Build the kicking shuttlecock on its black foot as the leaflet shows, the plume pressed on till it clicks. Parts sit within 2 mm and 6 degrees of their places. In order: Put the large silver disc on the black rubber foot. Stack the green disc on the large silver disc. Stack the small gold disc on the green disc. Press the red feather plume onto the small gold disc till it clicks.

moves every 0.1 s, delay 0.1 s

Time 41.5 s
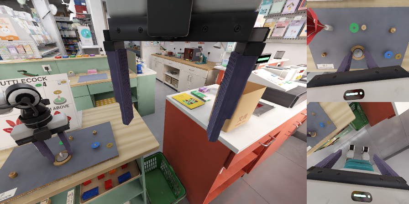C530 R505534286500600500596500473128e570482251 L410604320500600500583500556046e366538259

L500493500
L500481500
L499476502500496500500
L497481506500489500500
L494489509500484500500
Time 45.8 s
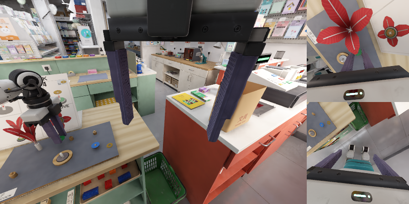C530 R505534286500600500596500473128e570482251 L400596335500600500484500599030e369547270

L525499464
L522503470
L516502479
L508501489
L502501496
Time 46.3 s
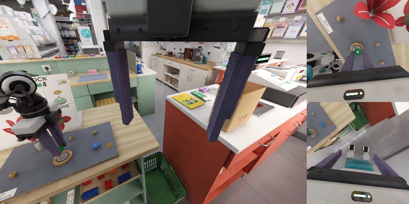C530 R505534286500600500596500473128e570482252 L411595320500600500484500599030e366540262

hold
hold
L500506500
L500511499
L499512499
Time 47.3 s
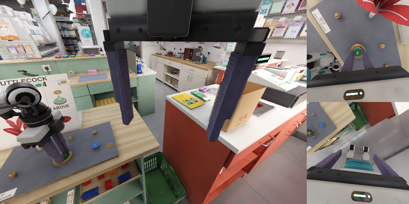C530 R505534286500600500596500473128e570482251 L411603320500600500484500599030e366539260

hold
hold
L500500500500500500510
hold
hold
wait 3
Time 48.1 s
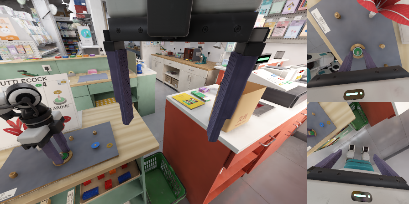C530 R505534286500600500596500473128e570482252 L411603320500600500484500599040e366539260

L501493501
L502479501
L514476505
L533484512
L546495517
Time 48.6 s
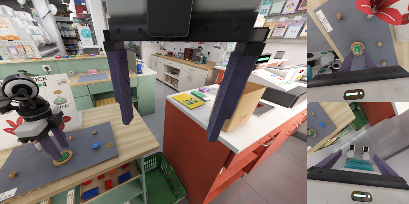C530 R505534286500600500596500473128e570482252 L416596322500600500484500599040e369546269

L550502519e531529552
L551504518e532513546
L551503518e534504542
L545504516e529497533
L534503512e522493523
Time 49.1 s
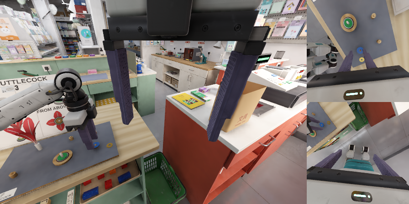C530 R505534286500600500596500473128e570482251 L441596331500600500484500599040e383555290

L521502508e513494513
hold
hold
L500500500
hold
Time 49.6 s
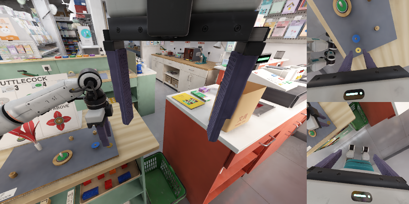C530 R505534286500600500596500473128e570482251 L451597334500600500484500599040e390552297

L500506500500500500494
L500517500e498499498
L501521500e495499496
L501517500
L501511500
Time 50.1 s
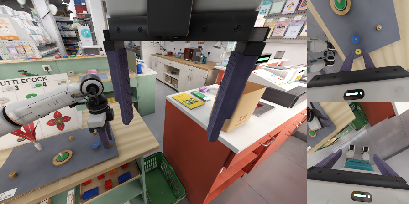C530 R505534286500600500596500473128e570482251 L451604334500600500484500599034e389553296

L500505500
hold
hold
L500501500500500500466
hold
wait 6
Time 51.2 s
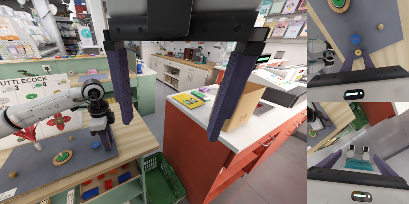C530 R505534286500600500596500473128e570482252 L451605334500600500484500599034e388553296

hold
hold
hold
hold
L500489500
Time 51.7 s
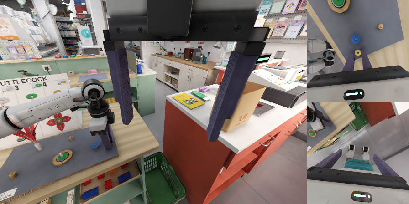C530 R505534286500600500596500473128e570482252 L451605334500600500484500599024e388553296

L497478499
L487473495500501500500
L474476491500502500500
L464486487499503500500
L458497485499503500500
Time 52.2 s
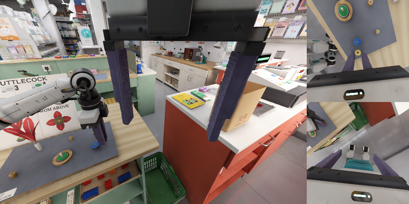C530 R505534286500600500596500473128e570482251 L445595332500600501485499599024e385550292

L455502484500503500500
L455502483500503500500
L456501484499503500500
L458502485499503501500
L467501488500503501500
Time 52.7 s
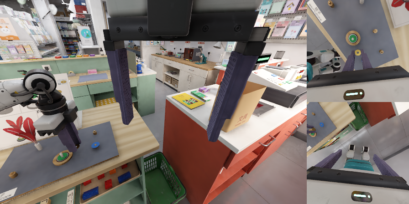C530 R505534286500600500596500473128e570482252 L421595324501600500491500600024e370544271

L478501492
L489501496
L497500499
hold
hold
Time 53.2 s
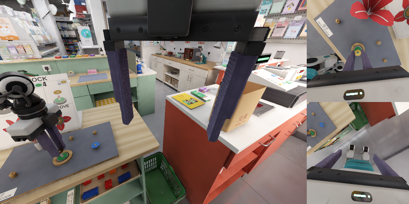C530 R505534286500600500596500473128e570482251 L410595320500600500494500600024e366541260

L499508501
L499515501
L499517500
L500514500
L500508500
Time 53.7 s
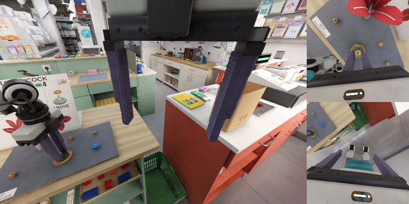C530 R505534286500600500596500473128e570482251 L410601320500600500494500600024e366541260

L500503500
hold
hold
L500500500500500500516
hold
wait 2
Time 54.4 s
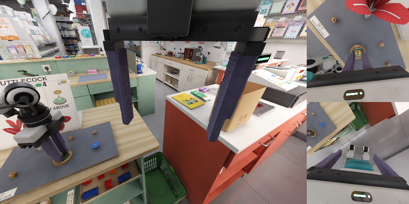C530 R505534286500600500596500473128e570482251 L410603320500600500494500600024e365541259

hold
hold
L500497500
L499487500
L498478501500501502500
L493481503500501508500
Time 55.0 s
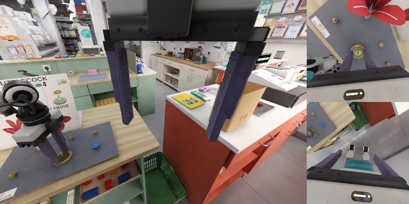C530 R505534286500600500596500473128e570482251 L410600320500600500494500600040e365541259

L487490506500501514500
L484496506499502517500
L484499506499502517500
L487500505500502514500
Re501500500 L490500504500501512500e505501512
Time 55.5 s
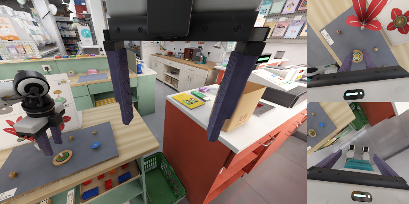C530 R505534286500600500596500473128e570482251 L402594323474596500498499600040e369545270

Re501500500 L491500504500501510500e505495510
Re500500500 L492499504500501510500e504490508
Re500500500 L491499503500502510500e504487508
L490499504500502511500e505487507
L489500504500501512500e506487509
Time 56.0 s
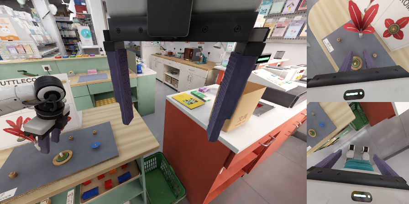C530 R505534286500600500596500473128e570482251 L398594325457590501500499600040e371541274

L487499505500501514500e509483512
L485498506500502516500e510482513
L485497506500502517500e511483514
L487498505500502515500e512485514
L490498504500501511500e510490511
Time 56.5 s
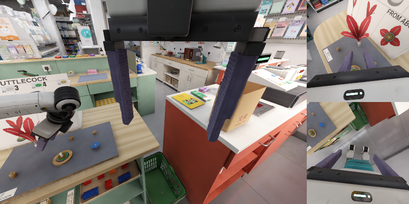C530 R505534286500600500596500473128e570482252 L390593328431572503504499600040e377531282

L493499503500501507500e507493507
Le504496504
L500500500500500501500
hold
L500500500
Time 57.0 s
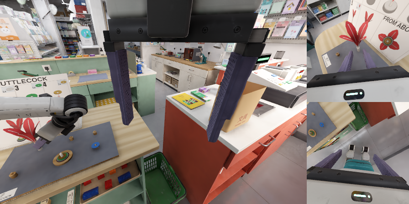C530 R505534286500600500596500473128e570482252 L387593329425566504505500600040e379529284

L497502501
L489508502
L482514502
L480516501
L482515501
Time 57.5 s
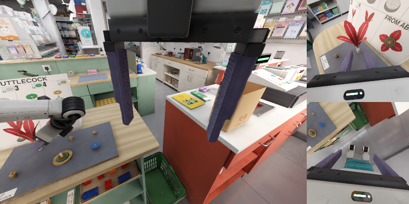C530 R505534286500600500596500473128e570482252 L382597330425566503504500600040e376532281

L486512501e493512492
L491508501
L496504500
hold
hold
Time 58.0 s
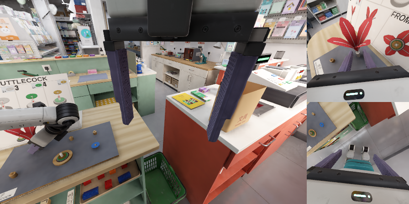C530 R505534286500600500596500473128e570482251 L376602330425566503504500600040e374535279

L500500500500500500460
hold
hold
hold
hold
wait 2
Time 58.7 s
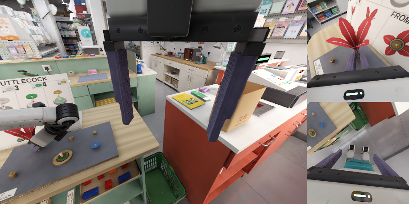C530 R505534286500600500596500473128e570482251 L376602330425566504505500600014e374535279

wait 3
L500490500
L501479499
L506470498e500492498
L513469497e505476502
L527480492e514469512
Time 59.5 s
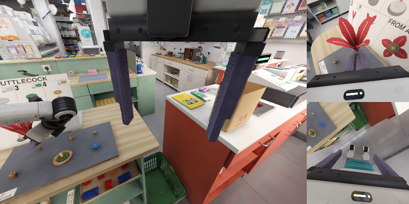C530 R505534286500600500596500473128e570482252 L378592330425566504505500600014e375531278

L540492486e521473521
L547500484e527478527
L547502485e529482527
L542503486e529485524
L534505489e526487520
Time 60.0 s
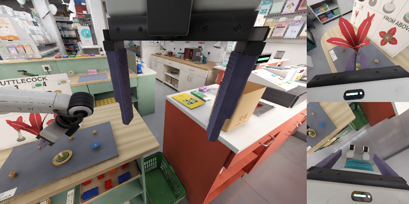C530 R505534286500600500596500473128e570482251 L398588323424565504505499600014e386520289

L520510493
L508514497
L502510500
L501504501
hold
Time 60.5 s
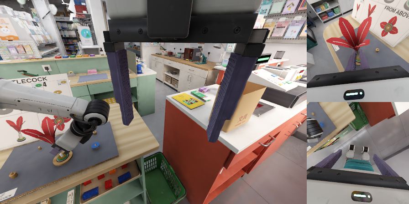C530 R505534286500600500596500473128e570482251 L408593320424565503504500600014e394518296

hold
L501503500
L501507499
L500509500
L500509500
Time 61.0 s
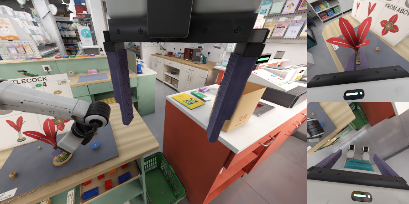C530 R505534286500600500596500473128e570482252 L408595320424565504505500600014e395519297

L500507500
hold
hold
hold
L500503500
L500506500
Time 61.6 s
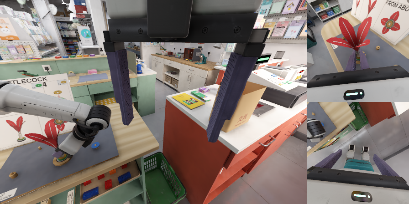C530 R505534286500600500596500473128e570482252 L408597320425566504505500600014e395520297

L500508500
L500509500
L500512500
L500515500
L500515500
